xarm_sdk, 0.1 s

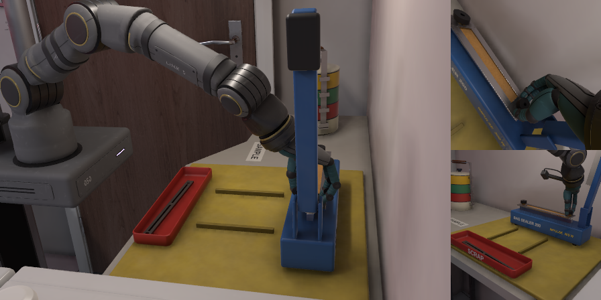R 657 -132 113, -2 -1 -100, 97 23 -2, 25, tips 13 21 105, 18 59 105, 4 57 106. Base. Camera 716 -825 491, -26 89 -39, 97 25 -7
arm.set_servo_cartesian([657.2, -132.5, 113.2, -178.7, 0.3, 103.1])
arm.set_gripper_position(261)
arm.move_thumb(13.1, 20.6, 104.7)
arm.move_index(18.2, 58.9, 105.3)
arm.move_middle(3.6, 56.9, 105.7)
base.move(0.0, 0.0, 0.0)

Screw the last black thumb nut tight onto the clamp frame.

arm.set_servo_cartesian([658.5, -134.9, 115.6, -179.8, 0.0, 112.2])
arm.set_gripper_position(122)
arm.move_thumb(14.2, 36.8, 99.2)
arm.move_index(17.2, 49.7, 102.3)
arm.move_middle(3.6, 51.5, 103.1)
base.move(-0.1, 0.1, 0.0)
